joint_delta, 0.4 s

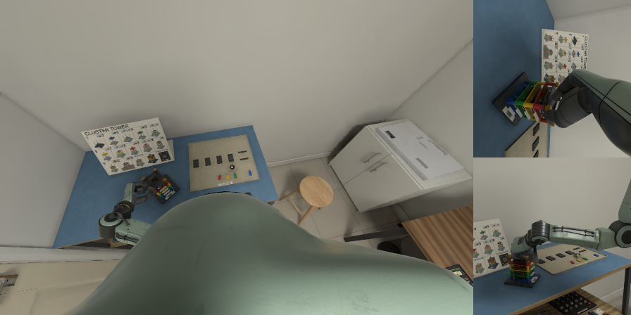R joints -64 11 90 -53 -81 10, 472 363 156, 44 -57 -69, 80 60 1, 4, tips 19 40 149, 22 72 149, 8 54 76, -14 52 67. Torso joints 826. Base. Camera 97 -13 941, 52 -11 -85, -20 -98 0

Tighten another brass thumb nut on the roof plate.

R501500501501500498504t500496499i499504499m500500500r500500500 B500500500
